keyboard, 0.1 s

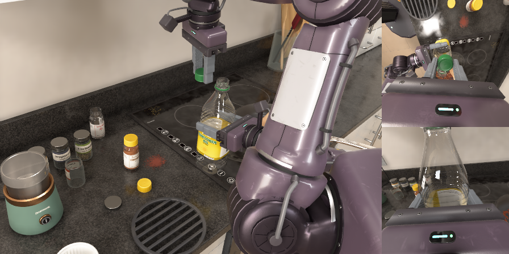R 96 511 765, -71 14 69, 70 0 72, 79. L 56 355 726, 9 99 9, -50 -4 87, 35. Camera 1600, 4 57 82, 100 -8 0

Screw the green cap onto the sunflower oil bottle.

R> a10 s6 x10 L> f1 s1 q1 x35
